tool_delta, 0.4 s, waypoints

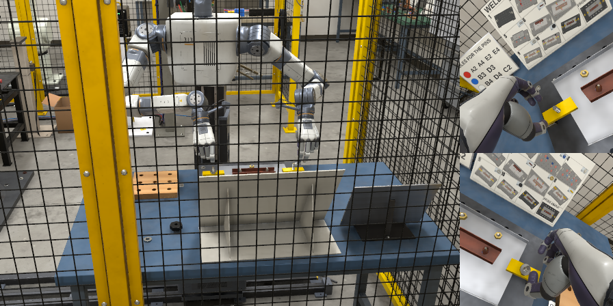R -64 789 1661, 16 99 1, 9 0 -100, 21, tips 17 22 106, 17 72 107, 6 43 74, -10 40 66, -21 39 60. L 263 789 1691, -7 100 0, -9 0 100, 35, tips 15 -22 124, 24 -72 125, 6 -72 125, -10 -40 66, -22 -39 59. Base. Camera 910, 0 42 91, 100 0 0

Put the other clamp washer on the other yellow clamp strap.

R500500500t500499500i500500500m500500500r500500499l500500500 L500500500500500500499t500500500i500500500m500500500r500500500l500500500 B500500558
